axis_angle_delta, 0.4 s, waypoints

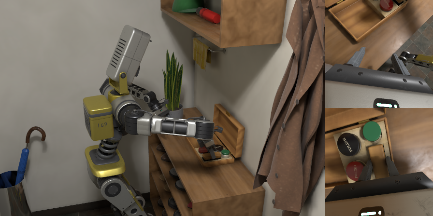R 484 -152 50, 34 -4 -94, -13 -99 0, 39. L 359 142 95, 34 -55 -76, -88 -48 -4, 75. Base. Camera -353 -1560 1054, 34 85 -41, 93 -37 -1

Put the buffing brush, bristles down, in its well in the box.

right position: 0.0 0.0 -0.1; gripper: 5.4
left position: 0.0 0.0 0.0; rotation: 0.13 0.73 0.67 0.1; gripper: 5.3
base: 0.0 0.0 0.0
